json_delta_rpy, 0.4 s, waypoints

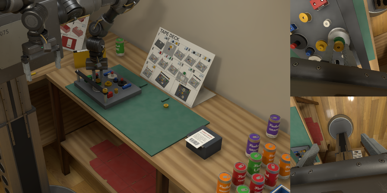R 315 -29 534, 0 0 -100, 0 -100 0, 110. L -59 487 98, 0 0 -100, -68 -73 0, 24. Base. Camera 1506 -687 1335, -59 57 -57, 70 72 0

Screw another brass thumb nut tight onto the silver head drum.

{"right": {"position": {"x": 0.4, "y": -0.4, "z": -0.1}}, "left": {"position": {"x": 0.3, "y": 0.1, "z": 0.8}, "rotation": {"roll": 0.0, "pitch": 0.0, "yaw": 26.2}, "grip": 0.31}, "base": {"forward": 0.0, "left": 0.3, "turn_left": 0.0}}
